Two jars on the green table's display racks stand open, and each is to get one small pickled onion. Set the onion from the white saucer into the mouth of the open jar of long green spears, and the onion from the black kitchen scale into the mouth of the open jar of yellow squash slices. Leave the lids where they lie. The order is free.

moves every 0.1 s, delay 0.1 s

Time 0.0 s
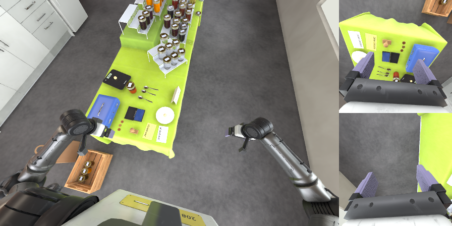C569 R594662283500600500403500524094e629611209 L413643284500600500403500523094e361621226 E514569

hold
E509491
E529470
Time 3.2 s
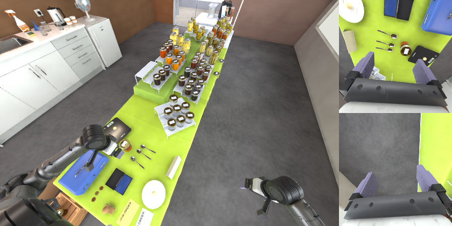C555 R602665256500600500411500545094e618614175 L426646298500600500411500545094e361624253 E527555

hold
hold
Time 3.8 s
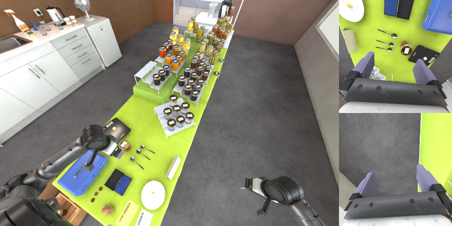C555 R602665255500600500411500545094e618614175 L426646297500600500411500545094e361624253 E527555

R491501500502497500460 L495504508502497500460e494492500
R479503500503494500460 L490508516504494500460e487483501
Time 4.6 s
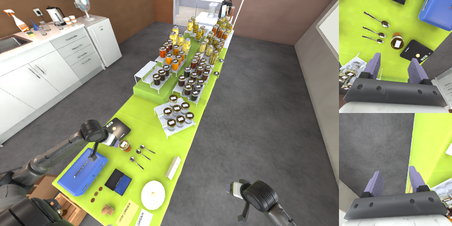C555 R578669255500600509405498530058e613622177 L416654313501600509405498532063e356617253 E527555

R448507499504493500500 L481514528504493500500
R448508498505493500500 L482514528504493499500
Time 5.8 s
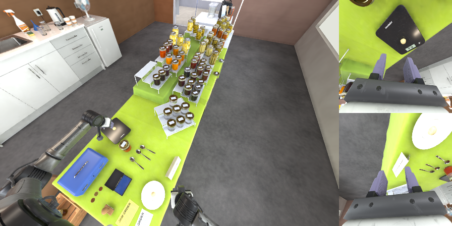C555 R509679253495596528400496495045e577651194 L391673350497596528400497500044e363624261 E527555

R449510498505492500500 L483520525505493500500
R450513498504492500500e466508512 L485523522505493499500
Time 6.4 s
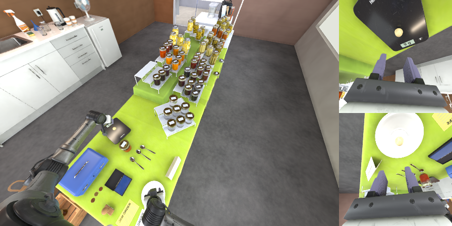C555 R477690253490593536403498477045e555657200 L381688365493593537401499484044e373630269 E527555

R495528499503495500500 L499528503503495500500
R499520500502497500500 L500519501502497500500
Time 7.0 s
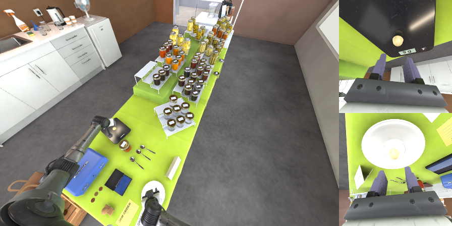C555 R473704252487591540405500469045e553657200 L380701367490591541403500477044e380636270 E527555

hold
R500506500500499500497 L500506500500500500497
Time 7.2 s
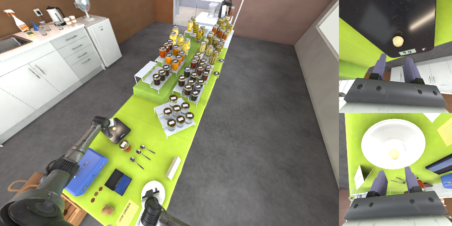C555 R473704252487591540405500469045e553657200 L380701367490591541403500477044e380636270 E527555

R500512500500499500496 L500512501500500500496
R500515500 L501514501
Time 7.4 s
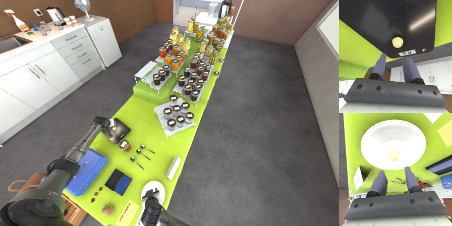C555 R473705253487591540405500468045e553657200 L380703367490591541403500477044e381636270 E527555

R499514501 L500514500
R499514501 L499514500
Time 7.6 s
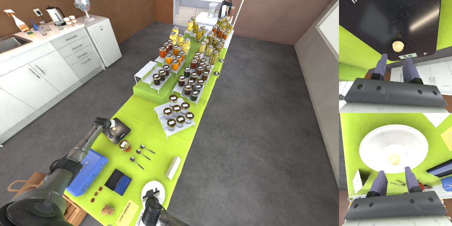C555 R473709253487591540405500468042e553658199 L380706368490591541403500477040e382637271 E527555

R499514501500500501497 L499514501
R500514500e498500502 L500514501
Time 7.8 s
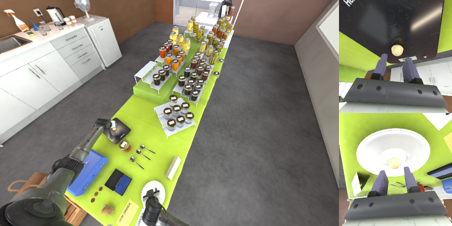C555 R473712253487591540405500468037e552658199 L380709368490591541403500477040e384637272 E527555

R500512500 L501512500
R499509501 L500509500
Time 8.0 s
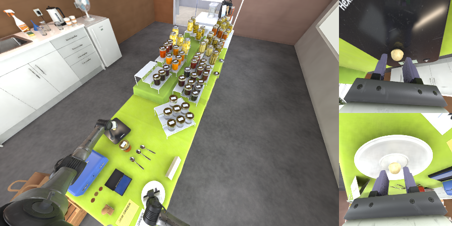C555 R473715253486591540405499468038e551658199 L380712368490591541403500477040e386638273 E527555

R499506500 L499506500
R499503500 L500503501
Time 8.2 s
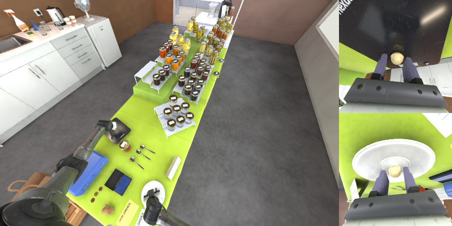C555 R472717253486591540405499468038e551658199 L380714368490591541403500477040e387638274 E527555

hold
hold
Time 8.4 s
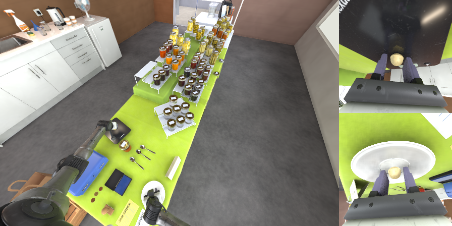C555 R472717253486591540405499468038e551658199 L380714368490591541403500477040e388638275 E527555

R500500500500500500497 L500500499500500500497
L499500499500500500496
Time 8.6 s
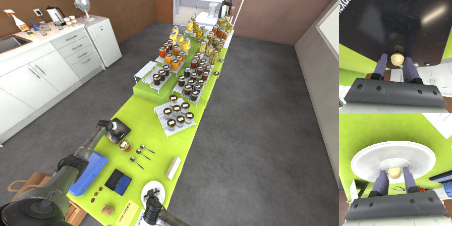C555 R472717253486591540405499468038e550658199 L380714368490591541403500477040e388638275 E527555

hold
R500499500500500500497
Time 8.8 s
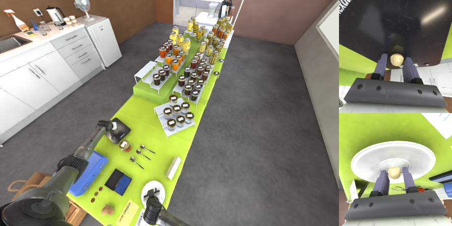C555 R472717253486591540405499468035e550658199 L380714368490591541403500477036e387638275 E527555

L500500500500500500497
R500500500500500500497
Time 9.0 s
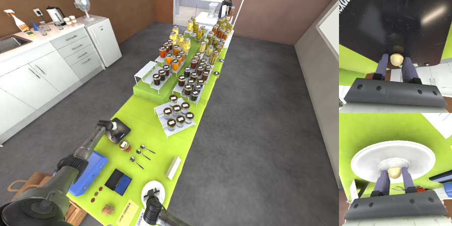C555 R472717253486591540405499468032e551658199 L380714368490591541403500477033e387638275 E527555

L500500500500500500497
R500500500500500500497
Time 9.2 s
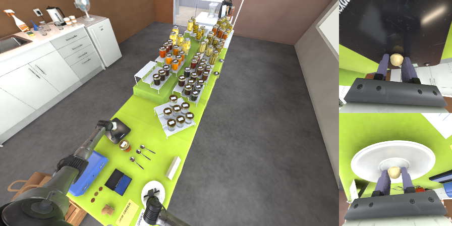C555 R472717253486591540405499468029e551658199 L380714368490591541403500477030e387638275 E527555

R500500500 L500500500500500500497
hold
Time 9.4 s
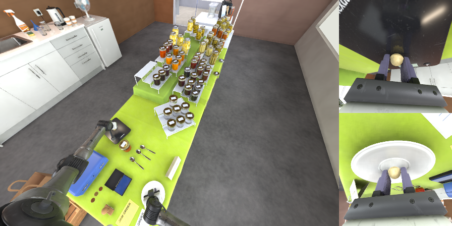C555 R472717253486591540405499468027e551658199 L380714368490591541403500477028e387638275 E527555

hold
R500500500500500500497 L500500500500500500497
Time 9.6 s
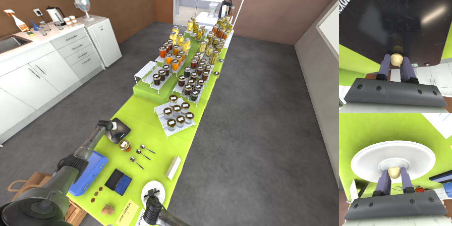C555 R472717253486591540405499468027e551658199 L380714368490591541403500477027e387638275 E527555

R500500500500500500496
R500500500500500500508
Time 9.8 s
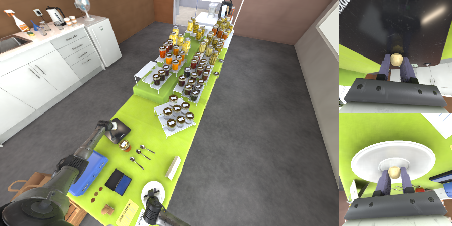C555 R472717253486591540405499468026e551658199 L380714368490591541403500477026e387638275 E527555

hold
hold
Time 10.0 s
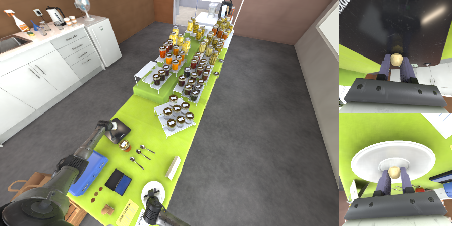C555 R472717253486591540405499468025e551658199 L380714368490591541403500477026e387638275 E527555

hold
hold
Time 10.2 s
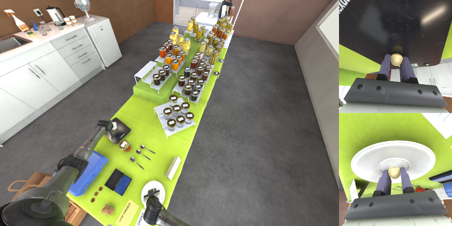C555 R472717253486591540405499468026e551658199 L380714368490591541403500477026e387638275 E527555

hold
R500494500 L500494500
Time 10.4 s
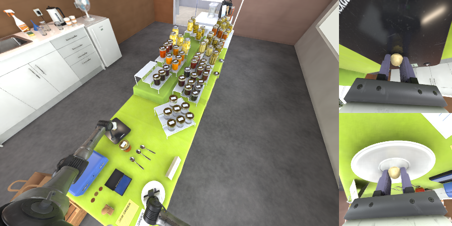C555 R472717253486591540405499468026e551658199 L380714368490591541403500477026e387638275 E527555

R500487500 L501487500
R500478500500501500500 L500477500500501500500
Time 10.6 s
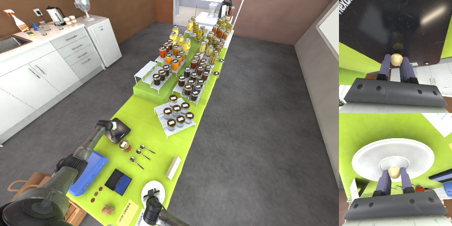C555 R472715253486591540405499468026e551658199 L380712368490591541403500477026e387638274 E527555

R500470501500503500500 L499468501500502500500
R501465501500504500500e503499503 L499459501500502500500
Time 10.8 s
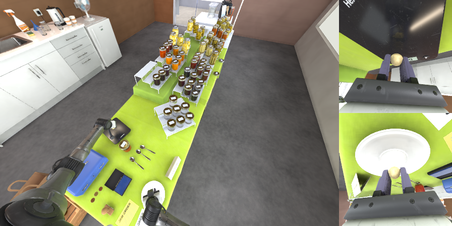C555 R472710253486591540405499469026e551658199 L380707368490591541403500478026e384637272 E527555

R502463502500503499500e503498506 L501452500500502500500
R505464505500503499500e502498506 L505449502500502499500
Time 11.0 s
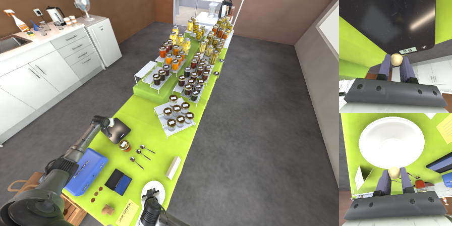C555 R473702253487591541404499472026e552658199 L380697368491591541402500479026e380635270 E527555

R506465508500504500500e502498507 L509450503500503499500
R509466511500504500500 L515452505500503500500
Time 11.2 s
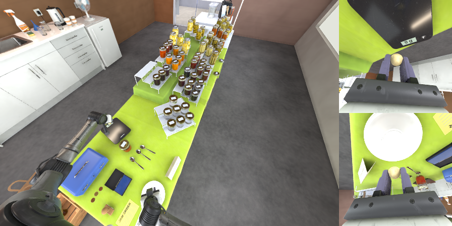C555 R474694254489591541403500474026e553657201 L381686368492591542402500481026e375632269 E527555

R511467513500503500500 L521454507500502500500
R513469516500503500500 L527457509500502500500
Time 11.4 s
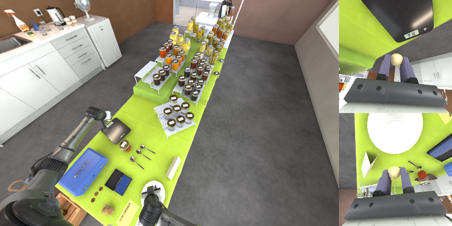C555 R476686257490591541403499477026e553657203 L385675369493591542401500483026e372629270 E527555

R515470518501503500500 L531459510500502500500
R516472519500503499500 L533462510500502500500
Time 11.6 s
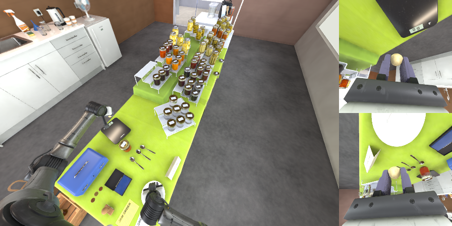C555 R479679260491591541402499479026e554656205 L391666371493590542401500484026e372627272 E527555

R518474521500503499500 L535464511500503499500
R518475522500504500500e507493518 L535464511500503499500
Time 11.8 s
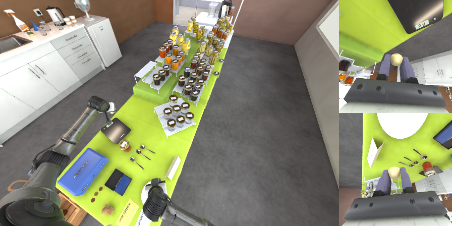C555 R483673265492591541402500481026e555655208 L398658373494590542401500486026e373626276 E527555

R518475522500504500500 L536463511500502500500
R518475521500503500500 L536464511500502500500
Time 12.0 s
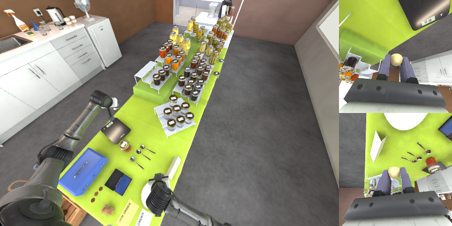C555 R487668269493591542401500484026e557654212 L406649376495590542401500488026e376624281 E527555

R518476521500503500500 L536464511500503500500
R519476522500503500500 L536464511
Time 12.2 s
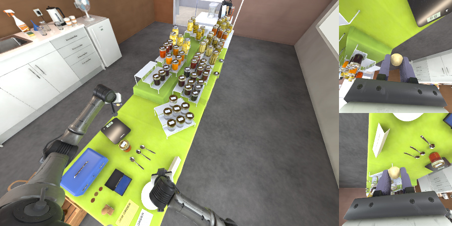C555 R491662274494591542401500486026e558652215 L414641378496590542401500490026e379623287 E527555

R519475522500503500500 L535464511500502500500
R518475521501504500500 L535464511500503500500
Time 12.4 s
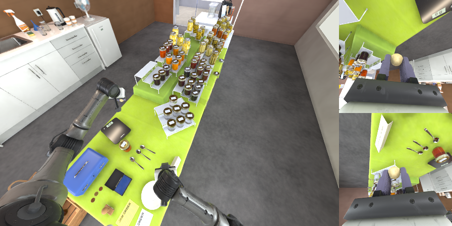C555 R495657279495591542401500489026e559650219 L422633381496590543400500491026e384621293 E527555

R518475521501504499500 L535465510
R518475521500503499500 L532468509500502499500
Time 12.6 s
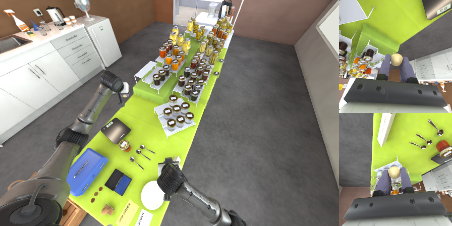C555 R499651283496590543400500492026e560648222 L430625383497590543400500493026e390619299 E527555

R518476521500503500500 L527472508500503499500
R514482517500503500500 L520479506500503500500
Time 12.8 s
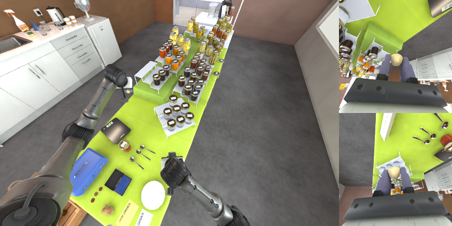C555 R503646288498591542400500494026e561646226 L436619385498590543400500495026e395617305 E527555

R509488511500503500500e504492511 L514486504500502500500
R505493505 L507494502
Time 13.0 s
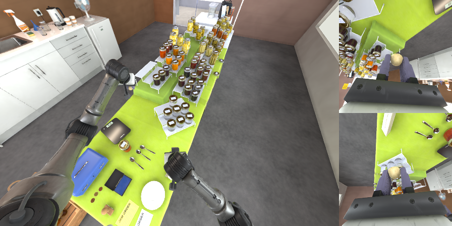C555 R506642292499591542400500496026e561644229 L440614386499590543400500497026e399614308 E527555

R502498501500501500500
hold
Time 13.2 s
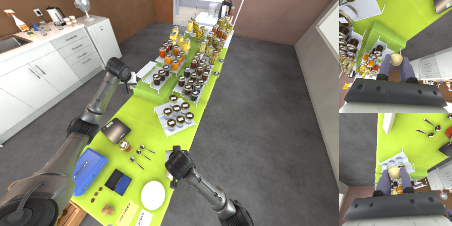C555 R507641293499590543400500497026e562643231 L442613386499590543400500497026e401614310 E527555

hold
hold
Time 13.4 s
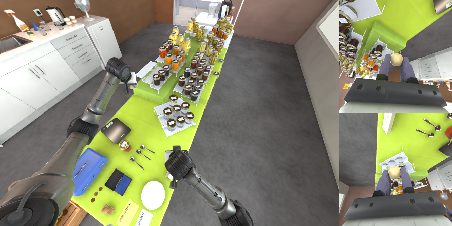C555 R506641292499591542400500498026e562643231 L442614386499590543400500497026e401614310 E527555

hold
hold
B504500501
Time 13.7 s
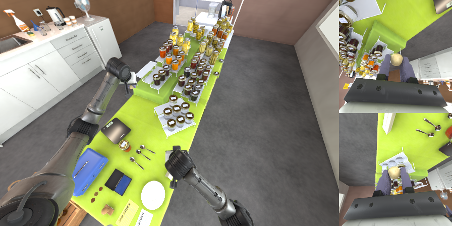C555 R506641292499591543400500498026e562643231 L442614386499590543400500497026e401614310 E527555

B509500502
B514500502
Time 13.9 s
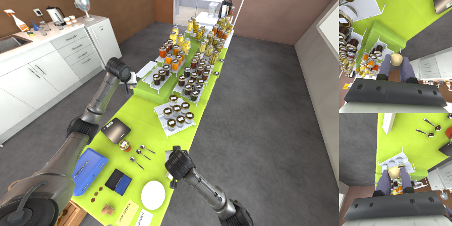C555 R506641292499591542400500498026e562643231 L441614386499591543400500497026e401614310 E527555

B518501503
B523501504
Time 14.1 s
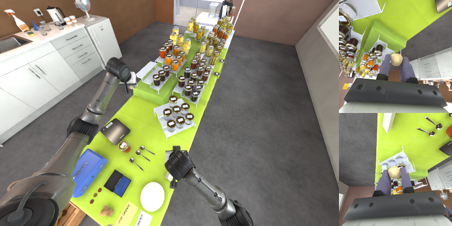C555 R506641292499590543400500498026e562643231 L441614386499590543400500497026e401614310 E527555

B527500505
B531500506
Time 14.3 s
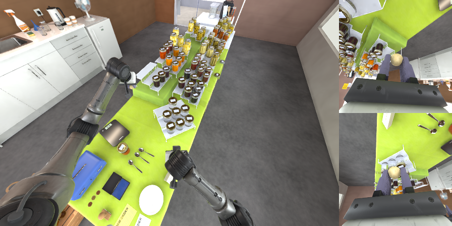C555 R506641292499591543400500498026e562643231 L441614386499590543400500497026e401614310 E527555

B535500507
B540500507
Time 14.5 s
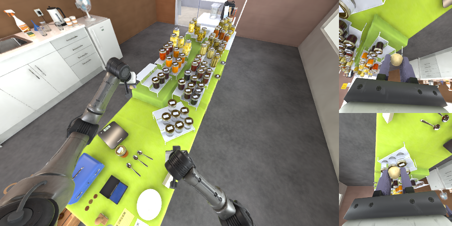C555 R506641292499591543400500498026e562643231 L442614386499590543400501497026e401614310 E527555

B544500508
B547500509
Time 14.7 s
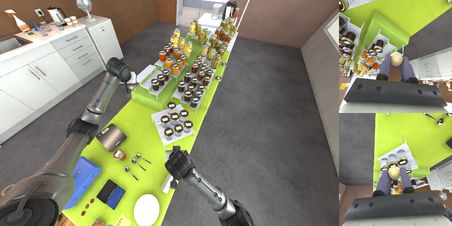C555 R506641292499591542400500498026e562643231 L441614386499590543400500497026e401614310 E527555

B550499509
B554498510
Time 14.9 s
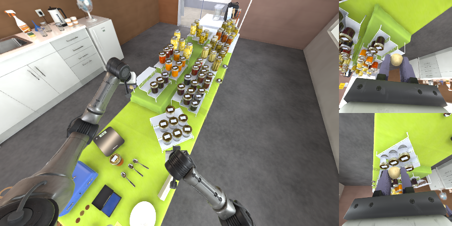C555 R506641292499590543400500498026e562643231 L442614386499590543400501497026e401614310 E527555

B558498511
B560498511
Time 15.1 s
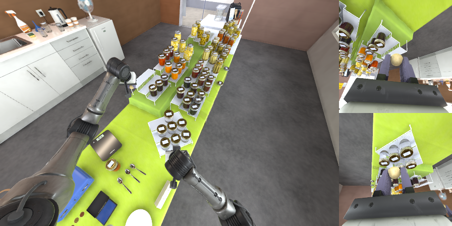C555 R506641292499591542400500498026e562643231 L441614386499590543400500497026e401614310 E527555

B562498511
B565497512
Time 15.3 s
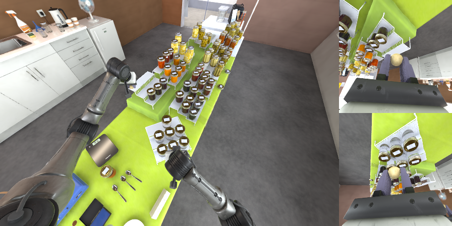C555 R506641292499590543400500498026e562643231 L441614386499590543400501497026e401614310 E527555

B567495513
B569494513
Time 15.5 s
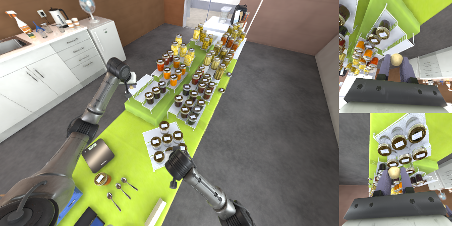C555 R506641292499591542400500498026e562643231 L441614386499590543400500497026e401614310 E527555

B571494513
B572494513
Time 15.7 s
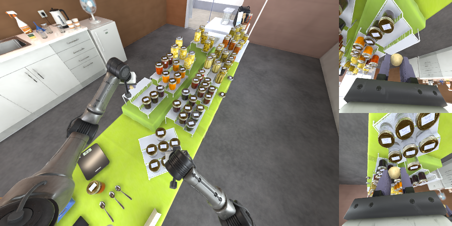C555 R506641292499591543400500498026e562643231 L442614386499590543400501497026e401614310 E527555

B572493513
B573491513
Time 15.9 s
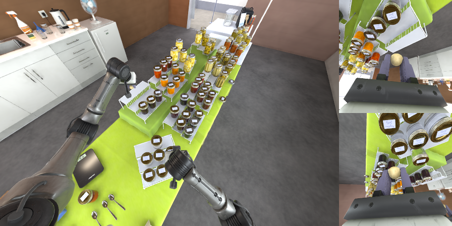C555 R506641292499590543400500498026e562643231 L441614386499590543400501497026e401614310 E527555

B574491514
B574491514
